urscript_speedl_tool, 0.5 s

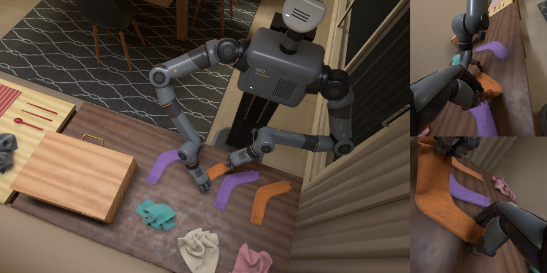R 79 1258 383, 1 100 -2, 62 -2 -79, 53, tips 17 12 123, 27 81 125, 6 81 124, -16 81 121. L 230 1166 453, -1 100 0, 95 1 31, 0, tips 17 -45 120, 25 -58 125, 6 -57 124, -13 -51 121. Base. Camera 2074, 7 89 45, 100 -8 0

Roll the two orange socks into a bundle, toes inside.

speedl(in_tool([0.000, 0.001, 0.003, -0.01, 0.00, 0.00]), a=5) # right
rq_move(181) # right
set_thumb([0.002, 0.041, -0.004]) # right
set_index([-0.002, -0.023, -0.002]) # right
set_middle([0.000, -0.010, 0.000]) # right
set_ring([0.000, -0.010, 0.000]) # right
speedl(in_tool([0.000, 0.000, 0.000, 0.00, 0.00, 0.00]), a=5) # left
rq_move(255) # left
set_thumb([0.000, 0.000, 0.000]) # left
set_index([0.000, 0.000, 0.000]) # left
set_middle([0.000, 0.000, 0.000]) # left
set_ring([0.000, 0.000, 0.000]) # left
set_base([0.000, 0.000, 0.000])
